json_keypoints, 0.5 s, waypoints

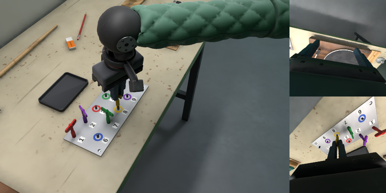R 899 -262 69, 15 -6 -99, 38 92 0, 7. L 752 201 212, 0 0 -100, 0 100 0, 110. Camera 632 128 576, 29 -60 -74, -90 -44 1
{"right": {"points": [881.1, -255.4, 188.0, 893.5, -274.5, 69.4, 903.8, -249.7, 69.5]}, "left": {"points": [752.4, 200.8, 332.2, 752.3, 265.9, 212.2, 752.2, 135.9, 212.1]}}

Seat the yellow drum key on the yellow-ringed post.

{"right": {"points": [880.9, -255.4, 179.7, 895.2, -271.8, 61.3, 902.7, -253.3, 61.3]}, "left": {"points": [753.0, 200.5, 331.6, 753.0, 265.6, 211.6, 752.8, 135.6, 211.5]}}
